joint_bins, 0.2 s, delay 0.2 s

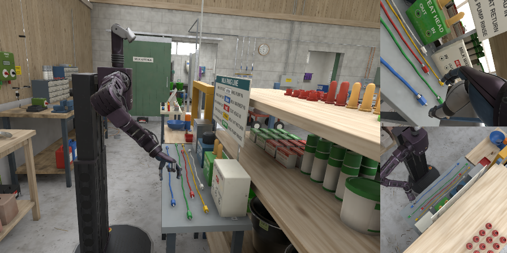R joints 25 86 -82 125 -13 -56 85, 333 -382 962, 10 -37 -92, 99 2 10, 61, tips 13 2 105, 20 74 105, 5 77 105, -8 34 56, -18 33 50. Torso joints 837. Base. Camera 286 -1303 1431, 13 96 -24, 99 -12 6

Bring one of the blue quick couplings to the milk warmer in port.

128 128 128 128 128 128 128 112 128 129 128 128 130 128 128 130 128 128 128 128 128 128 128 128 128 128 128
